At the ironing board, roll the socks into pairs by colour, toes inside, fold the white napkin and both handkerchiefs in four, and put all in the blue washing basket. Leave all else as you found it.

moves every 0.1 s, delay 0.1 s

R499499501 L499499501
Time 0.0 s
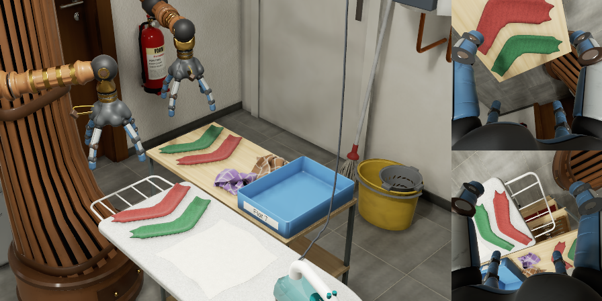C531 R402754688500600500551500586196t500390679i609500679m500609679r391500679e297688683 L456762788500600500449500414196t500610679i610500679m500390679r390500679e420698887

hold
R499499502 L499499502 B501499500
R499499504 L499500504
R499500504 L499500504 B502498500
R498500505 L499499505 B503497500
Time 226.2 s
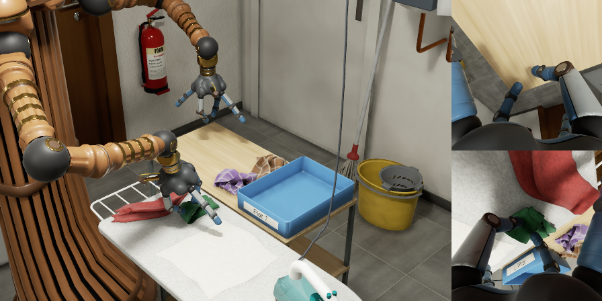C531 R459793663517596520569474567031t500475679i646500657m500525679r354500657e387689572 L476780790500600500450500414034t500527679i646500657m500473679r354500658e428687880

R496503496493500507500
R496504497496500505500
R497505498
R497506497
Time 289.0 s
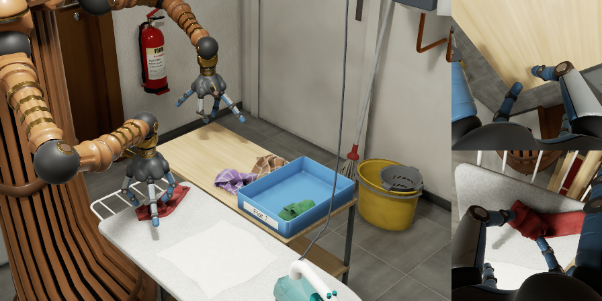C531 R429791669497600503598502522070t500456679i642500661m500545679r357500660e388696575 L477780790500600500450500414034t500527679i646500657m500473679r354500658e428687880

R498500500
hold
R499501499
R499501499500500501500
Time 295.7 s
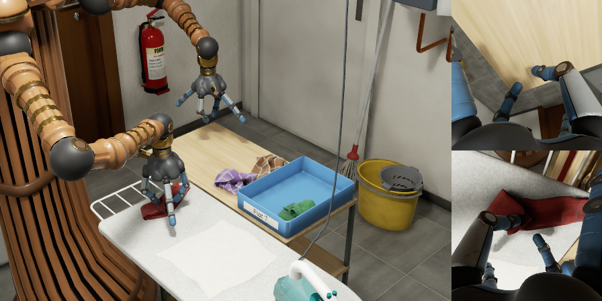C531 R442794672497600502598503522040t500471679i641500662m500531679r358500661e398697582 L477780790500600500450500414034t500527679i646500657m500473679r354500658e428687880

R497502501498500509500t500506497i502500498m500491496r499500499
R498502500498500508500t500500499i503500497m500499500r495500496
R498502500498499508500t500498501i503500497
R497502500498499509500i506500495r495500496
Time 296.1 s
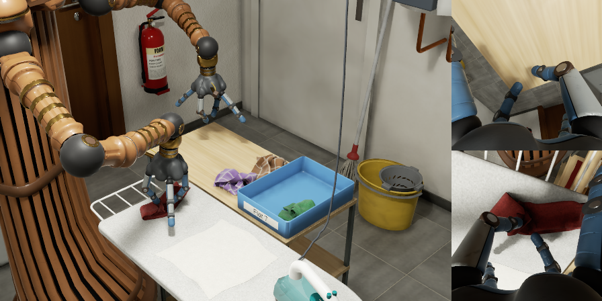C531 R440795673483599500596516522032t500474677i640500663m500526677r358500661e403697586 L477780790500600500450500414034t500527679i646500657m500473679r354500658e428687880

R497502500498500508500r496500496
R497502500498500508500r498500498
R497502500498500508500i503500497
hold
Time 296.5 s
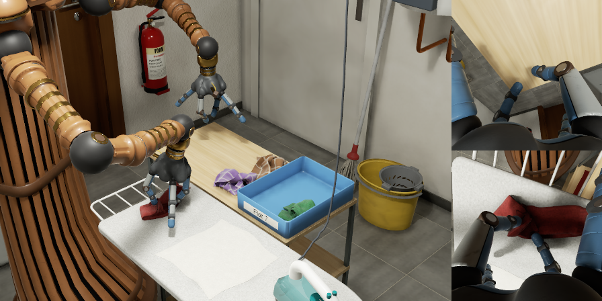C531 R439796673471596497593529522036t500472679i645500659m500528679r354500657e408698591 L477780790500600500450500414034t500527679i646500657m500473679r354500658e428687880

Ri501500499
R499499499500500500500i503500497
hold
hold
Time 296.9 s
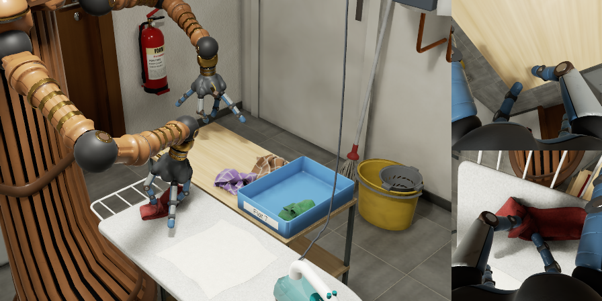C531 R439796673468595496592532522036t500472679i644500660m500528679r354500657e409698591 L476780790500600500450500414034t500527679i646500657m500473679r354500658e428687880

R498500499500500499500
R496501499500500498500
R494501498501500498500e497498496
R492500498
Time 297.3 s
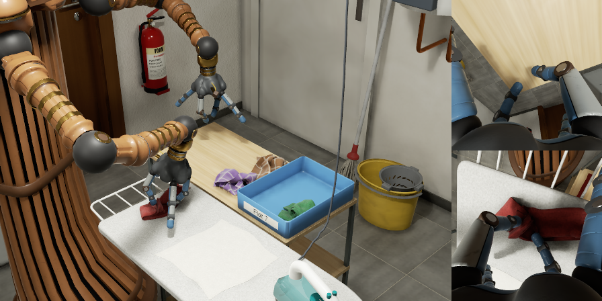C531 R438797673470595497593530522036t500472679i643500660m500528679r354500657e408698590 L477780790500600500450500414034t500527679i646500657m500473679r354500658e428687880

R490499498500500499500
R488500498
R488500497
R488500496500500501500
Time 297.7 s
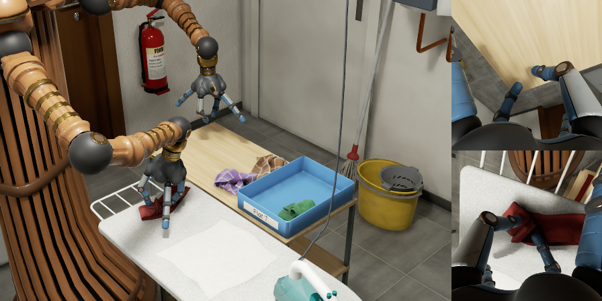C531 R434797672471596496593529522036t500472679i643500660m500528679r354500657e405698588 L477780790500600500450500414034t500527679i646500657m500473679r354500658e428687880

R487499497
R487499497
R488499497
R489500497500500501500
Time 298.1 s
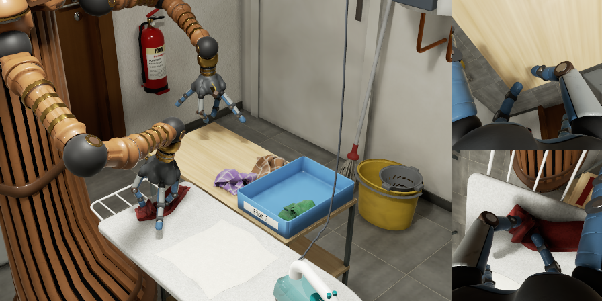C531 R428797671470595497593530522036t500472679i643500660m500528679r354500657e402698586 L477780790500600500450500414034t500527679i646500657m500473679r354500658e428687880

R492500498
R495499499
R497499499
hold
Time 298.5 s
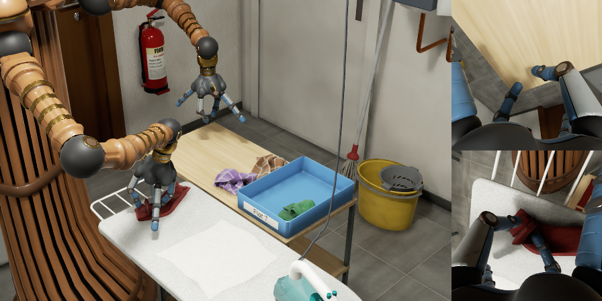C531 R426797670469595496593531522036t500472679i643500660m500528679r354500657e401698585 L477780790500600500450500414034t500527679i646500657m500473679r354500658e428687880

hold
R499497500500500499500t500502500i503500497m500498500
R499494500501500497500t500504500m500496500
R499489499501500495500t500504500
R499486499501500493500t500504500i503500497m500495500
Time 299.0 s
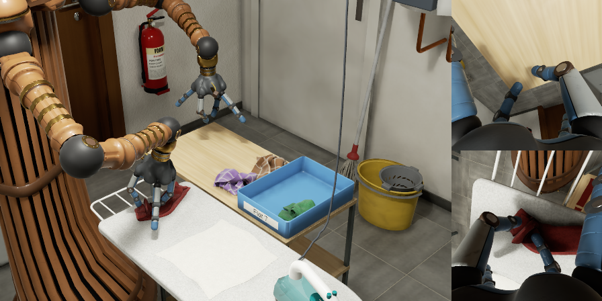C531 R427795670472596497593528522032t500475679i643500660m500526679r354500657e400697583 L477780790500600500450500414034t500527679i646500657m500473679r354500658e428688880

R496488499502500491500t500501500m500499500e488491487
R493491497503501489500t500506497i502500498m500491496r503500503e481492484
R486494493503501488500t500502500i504500497m500498500r501500500
R479496491503500487500t500504498i503500497m500493497r502500501
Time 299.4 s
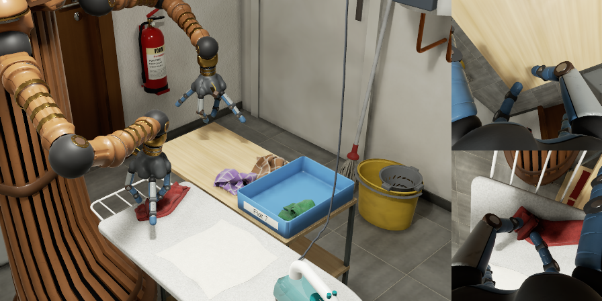C531 R425790669487599500597513522021t500480677i642500661m500520677r355500658e391694576 L477780790500600500450500414034t500527679i646500657m500473679r354500658e428687880

R479498492503500488500t500508496i499500500m500487493r504500503
R483500494503501489500t500499501i502500498m500501501r496500497
R489505496502500493500t500501500i501500500m500499500r495500496
R494510498501500497500t500503499i494500505m500495498r498500498
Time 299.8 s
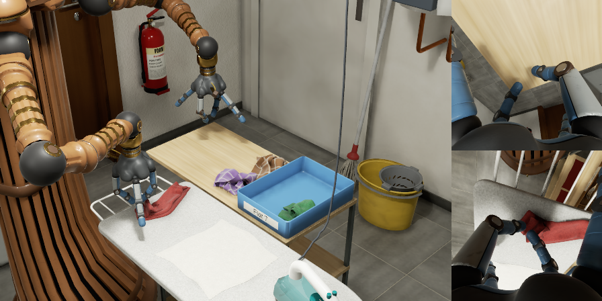C531 R418790667504600504598495521012t500483676i644500659m500514675r360500663e377695570 L476780790500600500450500414034t500527679i646500657m500473679r354500658e428687880

R497510499t500497502i501500499m500505503r495500496
R498507500500500499500
R498503500i505500496
hold
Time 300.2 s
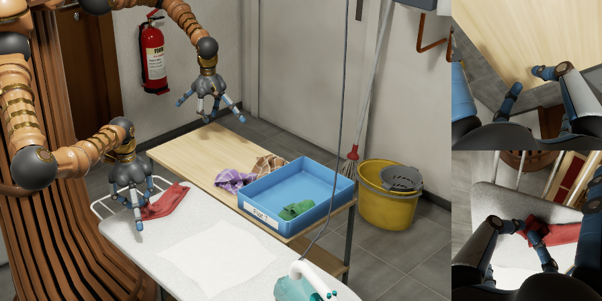C531 R417794666506600504597493522019t500480678i641500662m500518678r355500659e375697570 L477780790500600500450500414034t500527679i646500657m500473679r354500658e428687880

Ri505500496
hold
R499500499
R499502500
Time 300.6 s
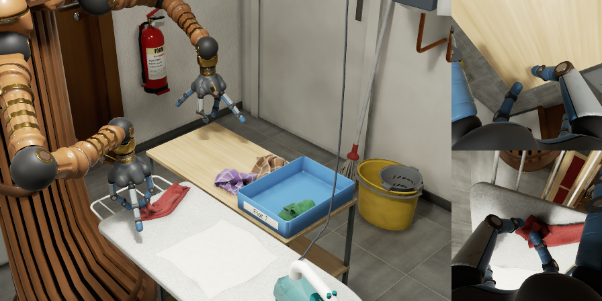C531 R417794666506600504597493522022t500479679i644500660m500520679r354500658e375697570 L477780790500600500450500414034t500527679i646500657m500473679r354500658e428687880

R499504500
R500507500500500501500
R500509499500500502500
R500509500
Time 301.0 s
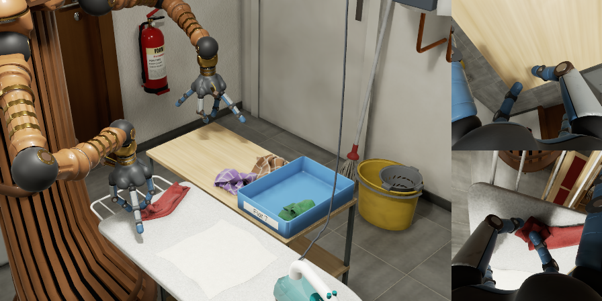C531 R417797666504600504598495522022t500479679i644500660m500520679r354500658e376698571 L476780790500600500450500414034t500527679i646500657m500473679r354500658e428687880

R500509500500500501500
R499507500
R499505500500500501500
hold
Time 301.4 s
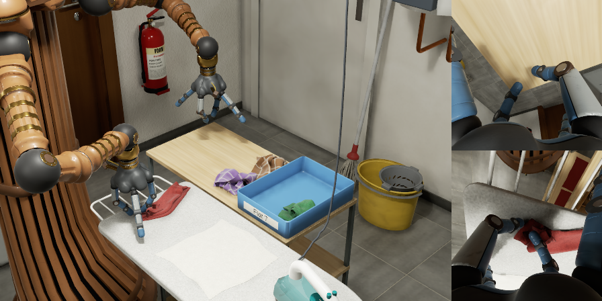C531 R418800667503600504598496522020t500479679i644500660m500519678r354500658e377700572 L477780790500600500450500414034t500527679i646500657m500473679r354500658e428687880

Rm500502501
Rm500503502
hold
Rt500503500m500501502
R497502499t500505500m500498502
R496502498t500505500m500497501
R495503498t500505500m500502501
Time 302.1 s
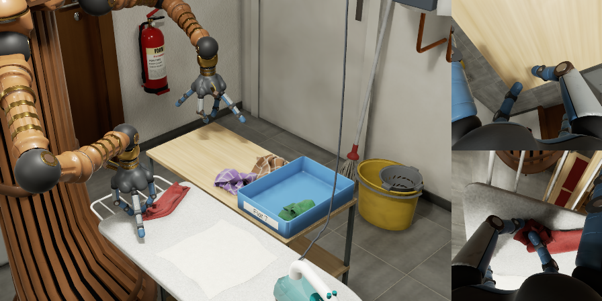C531 R418800667503600504598496522016t500483679i644500660m500518678r354500658e376699572 L477780790500600500450500414034t500527679i646500657m500473679r354500658e428687880

R494503498t500505500
R493503499t500505500
R494503499t500505500
R494503498t500505500
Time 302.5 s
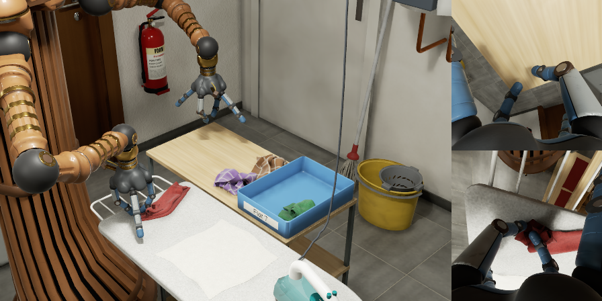C531 R417800666504600504598496522013t500488679i644500660m500521679r354500658e375699571 L477780790500600500450500414034t500527679i646500657m500473679r354500658e428687880

R494503498t500506500
Rt500506500
Rt500506500
Rt500509494i500500499m500486493r502500502
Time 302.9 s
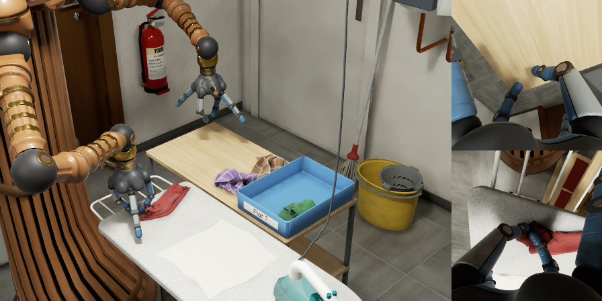C531 R416800666504600504598496522007t500495680i644500660m500522679r354500658e375699571 L477780790500600500450500414034t500527679i646500657m500473679r354500658e428687880

Rt500516488i497500502m500473485r506500505
Rt500521483i493500505m500466477r507500506
Rt500517486i493500505m500472480r508500506
Rt500517487i495500503m500472481r508500506
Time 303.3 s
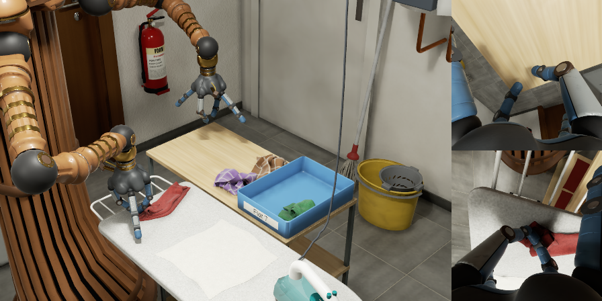C531 R415800666503600504598496522000t500501675i634500667m500514676r360500663e375700571 L477780790500600500450500414034t500527679i646500657m500473679r354500658e428687880

Ri498500501r508500506
Ri501500499r508500505
Ri503500498r508500505
Rr508500505
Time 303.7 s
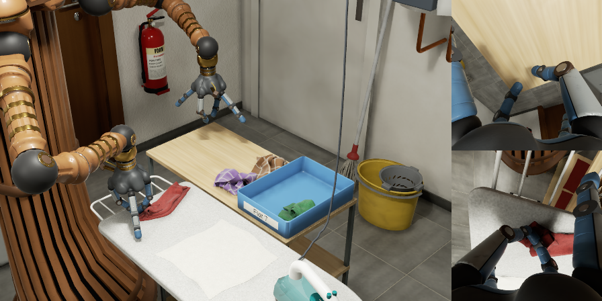C531 R415800666503600504598497522000t500501675i625500674m500514676r370500670e375700571 L477780790500600500450500414034t500527679i646500657m500473679r354500658e428687880

Ri506500496m500473481r507500504
R499498500t500508493i510500493m500481488r499500499
R499496500t500491500i516500488m500497497r486500491
R499495499500500499500t500478503i514500490m500508503r480500486
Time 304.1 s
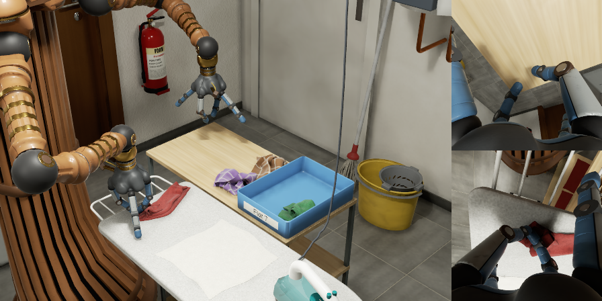C531 R415800666503600504598497522000t500499675i629500671m500513676r375500673e375699571 L477780790500600500450500414034t500527679i646500657m500473679r354500658e428687880

R500495499m500511504e503495499
R500496500t500484503i505500496
R500496501i506500495r495500496
R501497500500500499500i506500495
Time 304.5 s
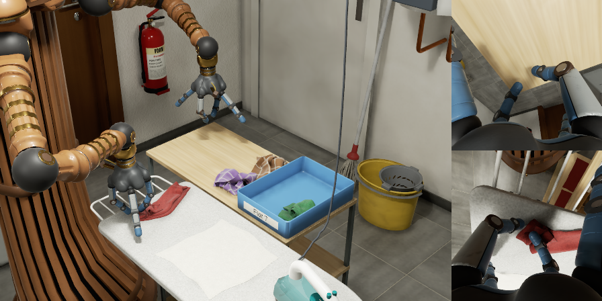C531 R416798666503600504598496522025t500478678i640500663m500522679r360500663e376698571 L477780790500600500450500414034t500527679i646500657m500473679r354500658e428688880

R501497500
R501497500r496500496
R502498500
R503499500r496500497
